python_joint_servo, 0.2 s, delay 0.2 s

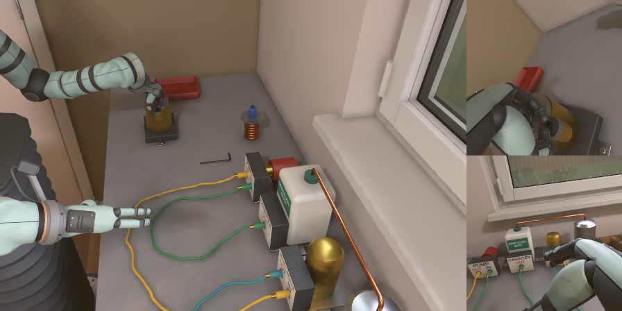R joints -13 39 1 138 50 -59 88, 382 -240 245, 36 70 -62, 89 -45 2, 81, tips 13 -10 103, 18 89 104, 3 90 105. L joints 19 17 -15 102 31 -130 121, 457 288 112, 0 0 -100, -48 -88 0, 0, tips 10 -33 89, 17 -48 92, 6 -38 53. Torso joints 310. Base. Camera 473 -740 751, 16 76 -63, 98 -21 1
right.servo_j([-0.234, 0.678, 0.016, 2.405, 0.870, -1.030, 1.528])
right.gripper.move(0.081)
right.move_thumb(0.013, -0.010, 0.103)
right.move_index(0.018, 0.089, 0.104)
right.move_middle(0.003, 0.090, 0.105)
left.servo_j([0.327, 0.302, -0.266, 1.775, 0.541, -2.271, 2.120])
left.gripper.move(0.000)
left.move_thumb(0.010, -0.033, 0.089)
left.move_index(0.017, -0.048, 0.092)
left.move_middle(0.006, -0.038, 0.053)
torso.move(0.310)
base.move(0.000, 0.000, 0.000)

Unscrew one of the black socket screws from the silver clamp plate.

right.servo_j([-0.235, 0.679, 0.017, 2.404, 0.872, -1.028, 1.527])
left.servo_j([0.330, 0.298, -0.270, 1.772, 0.539, -2.273, 2.122])
left.gripper.move(0.006)
left.move_thumb(0.012, -0.025, 0.090)
left.move_index(0.017, -0.051, 0.092)
